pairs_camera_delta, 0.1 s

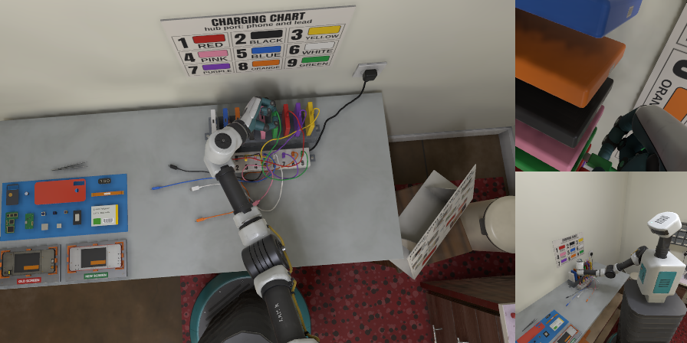R 62 -166 1130, 92 -4 40, -15 -96 25, 1, tips 20 35 106, 19 58 108, 7 45 62, -10 43 56, -22 42 51. Base. Camera 2091, -1 -17 -99

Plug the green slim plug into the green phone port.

position x=+0 y=+1 z=+4 rotation rx=-0.9 ry=-0.1 rz=+0.0 grip=-1 thumb thumb_x=+0 thumb_y=+10 thumb_z=-4 index index_x=+2 index_y=-11 index_z=-7 middle middle_x=+0 middle_y=+0 middle_z=+0 ring ring_x=+0 ring_y=+0 ring_z=-1 little little_x=+0 little_y=+0 little_z=+0 | base forward=+0 left=+0 turn_left=+0.0
